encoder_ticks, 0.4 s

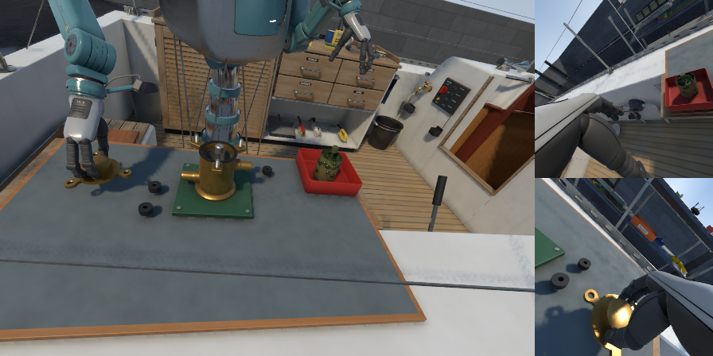R joints -44 30 25 109 10 -44 53, 207 -535 81, 0 0 -100, 69 -72 0, 47, tips 15 16 124, 25 78 125, 5 78 125. L joints 6 7 -15 143 -4 -107 15, 369 179 285, 0 0 -100, -100 0 0, 96, tips 15 12 123, 21 -106 124, 4 -106 125. Torso joints 375. Base. Camera 721 -654 464, -43 65 -63, 73 66 19
1550,2392,2327,3285,2161,1552,2649,47,15,16,124,25,78,125,5,78,125,2121,2124,1874,3671,2007,829,2221,96,15,12,123,21,-106,124,4,-106,125,375,0,0,2048

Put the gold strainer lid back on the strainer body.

1542,2444,2361,3519,2192,1316,2689,32,18,55,112,22,58,121,5,59,119,2122,2123,1875,3672,2008,827,2221,96,15,12,123,21,-106,124,4,-106,125,374,0,0,2048
